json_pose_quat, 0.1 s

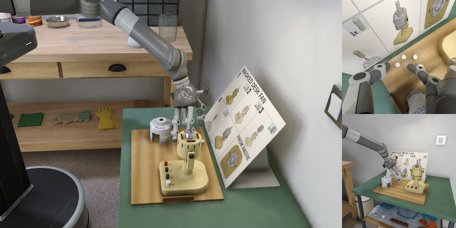R 825 168 73, 42 -11 -90, -23 -97 1, 44, tips 0 -35 176, 30 125 157, 0 32 178, -30 125 157. Camera 1005 -856 797, -23 81 -55, 96 29 3
{"arm": {"position": [0.825, 0.168, 0.073], "rotation": [0.029, 0.968, -0.112, 0.221], "gripper": 0.044, "thumb": [0.000, -0.035, 0.176], "index": [0.030, 0.125, 0.157], "middle": [0.000, 0.032, 0.178], "ring": [-0.030, 0.125, 0.157]}}

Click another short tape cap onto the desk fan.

{"arm": {"position": [0.827, 0.170, 0.065], "rotation": [0.025, 0.968, -0.112, 0.225], "middle": [0.000, 0.033, 0.178], "ring": [-0.030, 0.124, 0.157]}}
